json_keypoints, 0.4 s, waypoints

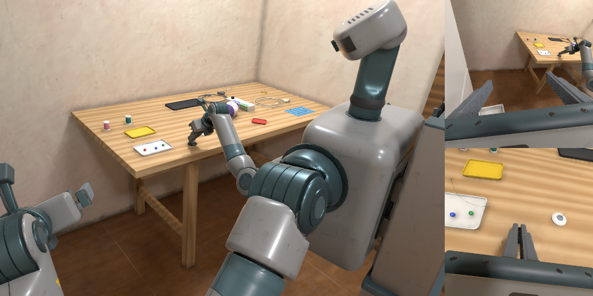R 838 -305 30, 68 -14 -72, -19 -98 0, 6. L 428 482 265, 77 -49 -42, -38 -87 33, 128. Base. Camera -129 680 657, 56 -70 -44, -76 -65 7
{"right": {"points": [756.9, -288.9, 116.4, 840.9, -292.4, 29.9, 836.0, -318.0, 30.0]}, "left": {"points": [335.9, 540.3, 315.0, 400.0, 417.5, 289.0, 455.6, 545.9, 240.9]}, "base": [0.0, 0.0, 0.000]}

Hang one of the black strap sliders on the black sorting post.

{"right": {"points": [755.8, -289.0, 116.0, 841.1, -286.6, 29.6, 833.9, -323.9, 29.7]}, "left": {"points": [335.8, 540.2, 315.0, 399.9, 417.4, 288.9, 455.6, 545.9, 240.9]}, "base": [0.0, 0.1, 0.000]}
